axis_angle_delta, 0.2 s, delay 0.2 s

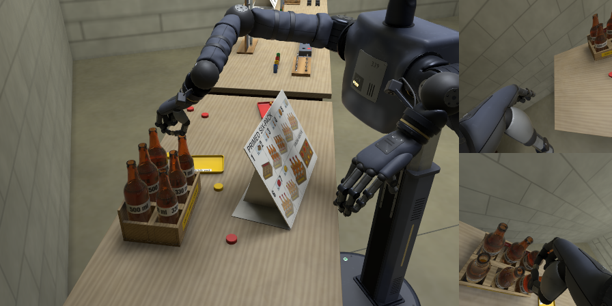R 657 -126 288, 0 0 -100, 74 -67 0, 2, tips 18 34 106, 19 57 107, 7 45 62, -10 42 56, -22 42 51. L 403 412 400, 0 0 -100, -100 0 0, 96, tips 15 12 123, 21 -106 124, 4 -106 125, -13 -107 122, -28 -104 102. Base. Camera 848 918 903, -27 -79 -54, -94 34 -2

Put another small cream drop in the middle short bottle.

right position: 0.2 0.2 -2.3; gripper: 0.0; thumb: 0.1 0.5 -0.2; index: 0.1 -0.5 -0.3; middle: 0.0 0.0 0.0; ring: 0.0 0.0 0.0; little: 0.0 0.0 0.0
left position: 0.0 0.0 0.0
base: 0.0 0.0 0.0
